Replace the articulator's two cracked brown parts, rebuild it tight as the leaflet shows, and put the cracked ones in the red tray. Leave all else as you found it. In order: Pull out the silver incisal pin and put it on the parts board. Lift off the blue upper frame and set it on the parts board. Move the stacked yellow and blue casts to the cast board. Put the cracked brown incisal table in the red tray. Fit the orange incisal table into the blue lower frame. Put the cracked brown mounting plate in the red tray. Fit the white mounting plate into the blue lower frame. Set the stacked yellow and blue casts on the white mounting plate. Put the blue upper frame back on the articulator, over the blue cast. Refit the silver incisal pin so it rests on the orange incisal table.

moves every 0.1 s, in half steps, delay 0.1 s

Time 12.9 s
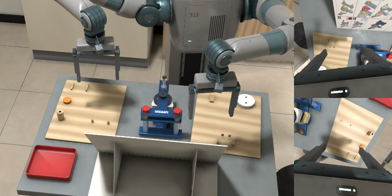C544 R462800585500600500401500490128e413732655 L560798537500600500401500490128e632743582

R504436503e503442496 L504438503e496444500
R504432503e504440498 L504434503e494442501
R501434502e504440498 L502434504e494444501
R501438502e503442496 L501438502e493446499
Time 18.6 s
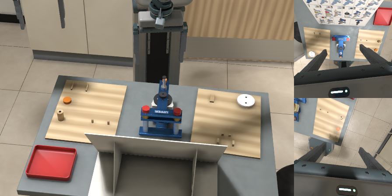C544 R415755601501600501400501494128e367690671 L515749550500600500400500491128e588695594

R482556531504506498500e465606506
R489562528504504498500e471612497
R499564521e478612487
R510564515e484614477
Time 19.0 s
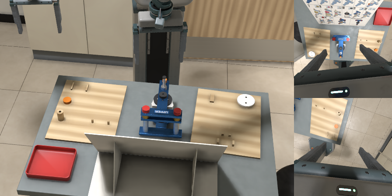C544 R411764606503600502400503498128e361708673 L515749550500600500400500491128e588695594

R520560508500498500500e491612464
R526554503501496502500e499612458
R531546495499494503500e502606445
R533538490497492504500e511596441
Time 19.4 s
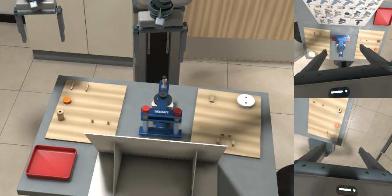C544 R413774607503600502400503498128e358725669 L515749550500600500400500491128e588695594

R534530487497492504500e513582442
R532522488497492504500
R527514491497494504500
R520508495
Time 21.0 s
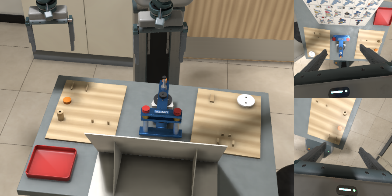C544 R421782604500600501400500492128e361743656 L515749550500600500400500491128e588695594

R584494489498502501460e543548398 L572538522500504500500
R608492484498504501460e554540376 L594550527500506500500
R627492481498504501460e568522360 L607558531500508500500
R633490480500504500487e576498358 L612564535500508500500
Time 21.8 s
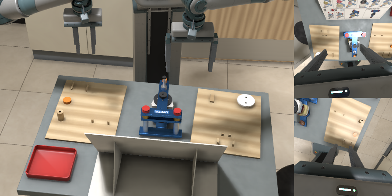C544 R454780599499600500400499496044e380747620 L543766558500600499400500499128e619704597

R638492480e594422399 L617566537502510499500
R639494482501508497500e600416405 L616568538500510500500
R639492479501506497500e610408416 L613564537500508500500
R639494479499508498500e619426420 L608564537500508500500
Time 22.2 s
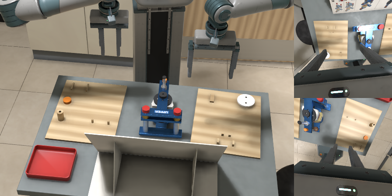C544 R476779595499600500400499500044e396735601 L562777563500600500400500505128e638711604

R638500480499506498500e626458425 L589560529
R638506480499506498500e629484431 L564554521502504499500
R634520482499506498500 L536538513
R630534482498506496500 L515520508
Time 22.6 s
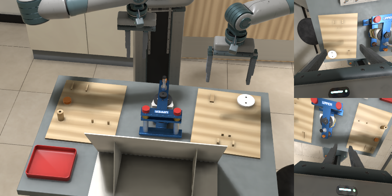C544 R502779591499600500400499504044e423725586 L579789569500600500400500508128e652719613

R611558484498506496500
R590578488498506496500 L499500503
R557586494
R528580497
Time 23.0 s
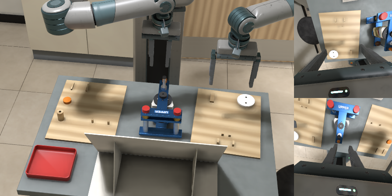C544 R521789588499600500400499508044e439732580 L580791569500600500400500508128e653719613

R509556500
hold
hold
hold
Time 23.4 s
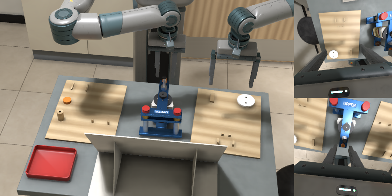C544 R523798588500600500400500508044e439737580 L580791569500600500400500508128e653719613

hold
hold
R496500502
R496500500 L497496504
hold
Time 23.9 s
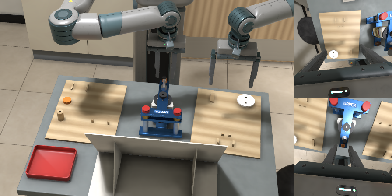C544 R523798588500600499400500508044e439737580 L580791569500600500400500508128e653719613

R496498502
hold
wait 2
R499506503500502500500
R502512504
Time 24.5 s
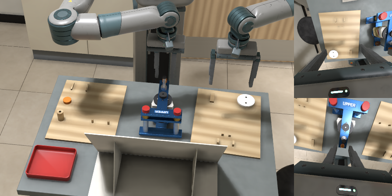C544 R523798587500600499400500508044e439737580 L580790569500600500400500508128e653719613

R502520504
R501522502
R499528503
R498530501
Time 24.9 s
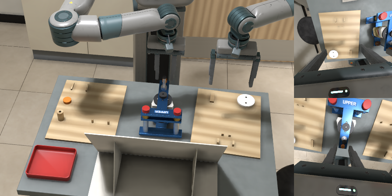C544 R523801588500600500400500509044e439739580 L580790569500600500400500508128e653719613

R499524503
hold
hold
hold
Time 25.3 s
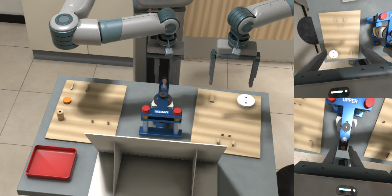C544 R523805588500600500400500509044e439742580 L580790569500600500400500508128e653719613

hold
R498498501500500500460
R498498501500500500460
R498498501500500500474
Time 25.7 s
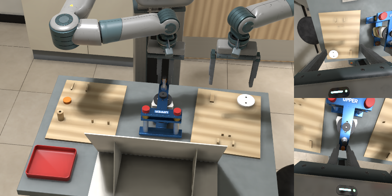C544 R523805588500600500400500509015e439742580 L580790569500600500400500508128e653719613

hold
R499486503
R499466503
R499438503
R499414503
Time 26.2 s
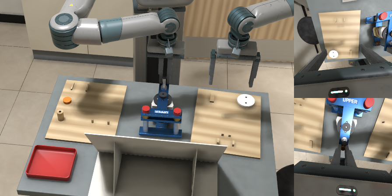C544 R523804588500600500400500509015e439741580 L580790569500600500400500508128e653719613

R499396503
R499388503
R498388501e503426501
R496392502e504430503
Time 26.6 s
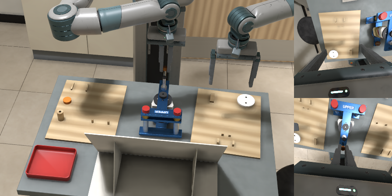C544 R523786588500600499400500509015e440728580 L580790569500600500400500508128e653719613

R479408499e482436509
R454432494e455442518
R420466484e419456530
R395496479e394484538
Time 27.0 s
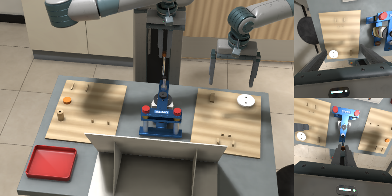C544 R520773587500600499400500509015e437719581 L580790569500600500400500508128e653719613

R377518474e379512545
R370530474
R370534474
R370536474
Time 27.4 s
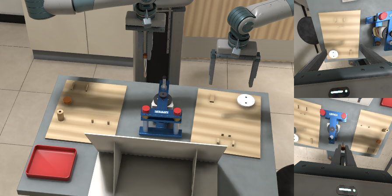C544 R499775582501600500400501509015e413720591 L580790569500600500400500508128e653719613

R371534475
R370534474
R370534474e405528575
R372536473e414526575
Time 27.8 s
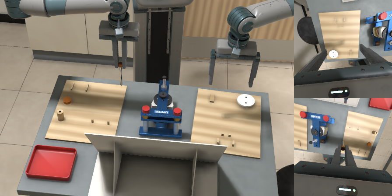C544 R480780578500600500400500509015e399725599 L580790569500600500400500508128e653719613

R372536473e422524575
R373536475e429522576
R373536474e433522576
R373534475e439518575
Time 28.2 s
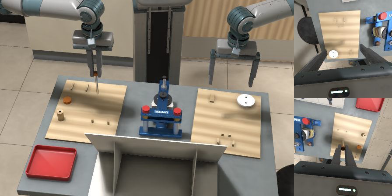C544 R459786573500600500400500509015e384729613 L580790569500600500400500508128e653719613

R375532474e449514568
R377534474
R393536478 L501498502
R416540484
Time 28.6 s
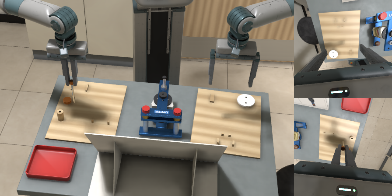C544 R438792568501600500400501509015e375732625 L580790569500600500400500508128e653719613

R445534489
R473520496
hold
hold
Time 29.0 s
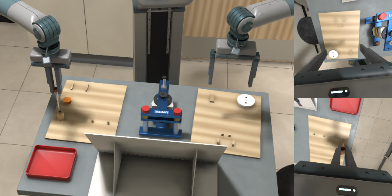C544 R426799566500600500400500509015e371734631 L580790569500600500400500508128e653719613

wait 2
R501498502
R503498501
hold
R505496502
R504496503
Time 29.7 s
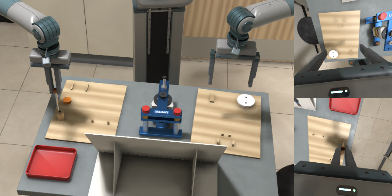C544 R426799565500600500400500509015e371734631 L580790569500600500400500508128e653719613

hold
hold
R504504503
R504510504498500501500
R504514504
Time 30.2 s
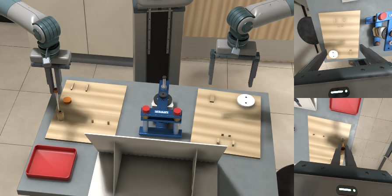C544 R426799566500600500400500509015e371734631 L580790569500600500400500508128e653719613

R504518504
R502530504
R502544504
R501550502
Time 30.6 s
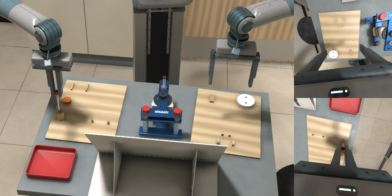C544 R427802566500600499400500509015e371735631 L580790569500600500400500508128e653719613

R501544502
R502528504
hold
hold
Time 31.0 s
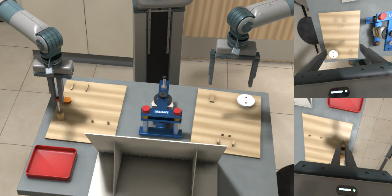C544 R427810566500600499400500509015e371738631 L580790569500600500400500508128e653719613

hold
R501498502500500500540
R501498502500500500540
R503498501500500500525
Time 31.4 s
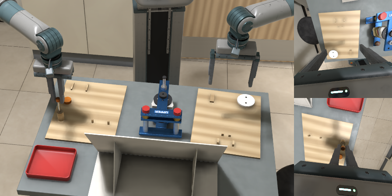C544 R427811566500600499400500509035e371738631 L580790569500600500400500508128e653719613

hold
hold
hold
R502486504
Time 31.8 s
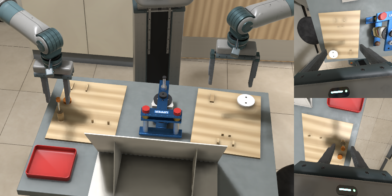C544 R427811566500600499400500509060e371738631 L580790569500600500400500508128e653719613

R504464503
R522440500
R550424497e521476462
R585426495e538476438
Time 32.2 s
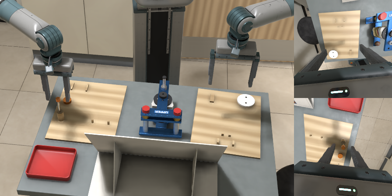C544 R428805566500600499400500509060e372736629 L580790569500600500400500508128e653719613

R613440492e552476420
R629460493e568486408
R638478493
R640490492
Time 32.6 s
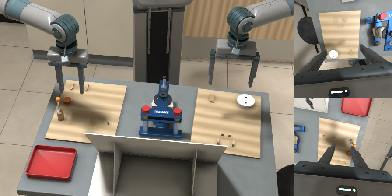C544 R443796564499600499400500509060e379733620 L580790569500600500400500508128e653719613

R640498494502500499500
R640502492
R641502491
R641502491e606500417
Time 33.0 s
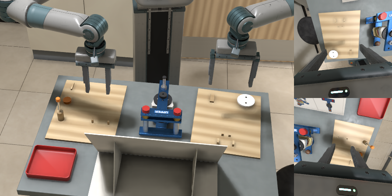C544 R467795563499600500400499509060e393733604 L580790569500600500400500508128e653719613

R641502491
R640502492
R640502492
R638504493
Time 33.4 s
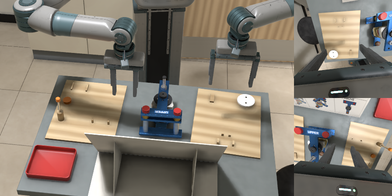C544 R493796561499600500400499509060e416734588 L580790569500600500400500508128e653720613

R635506492
R620510493
R594518495
R562520498
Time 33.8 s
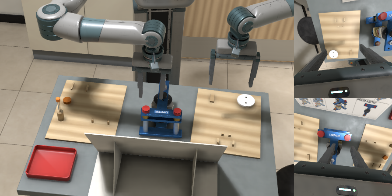C544 R515798559499600500400499509060e435735581 L580790569500600500400500508128e653720613

R531516500
R510506502
hold
hold
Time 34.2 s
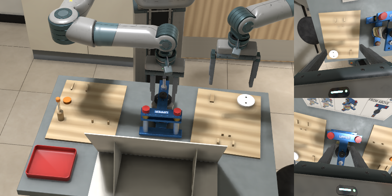C544 R521800559499600500400499509060e439736580 L580790569500600500400500508128e653720613

hold
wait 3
R496498502
hold
hold
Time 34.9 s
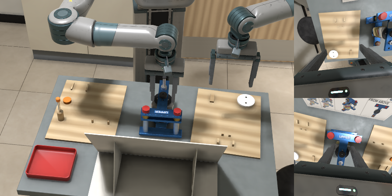C544 R520800559500600500400500509060e438736580 L580790569500600500400500508128e653720613

R497498504
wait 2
R499516503
R499534503
R499546503
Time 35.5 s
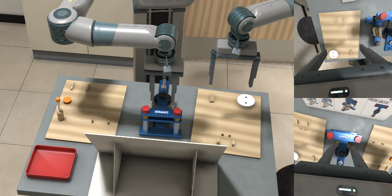C544 R520800559500600499400500509060e438736580 L580790569500600500400500508128e653720613

R498544501
R498530501
hold
hold
